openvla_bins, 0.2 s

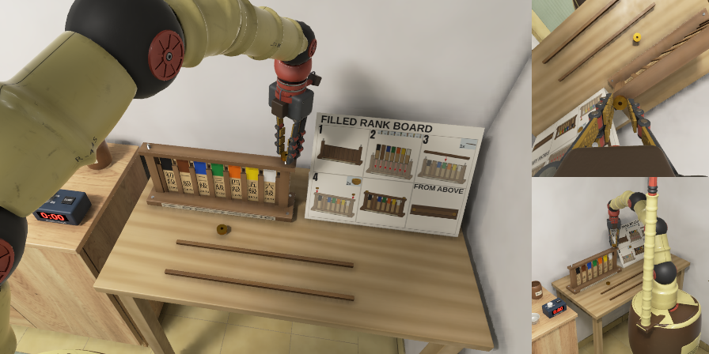R 53 -67 901, -1 70 71, -74 -48 46, 28. Base. Camera 1605, 0 -70 -72

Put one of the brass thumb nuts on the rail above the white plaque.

128 130 130 128 128 128 34 128 128 128
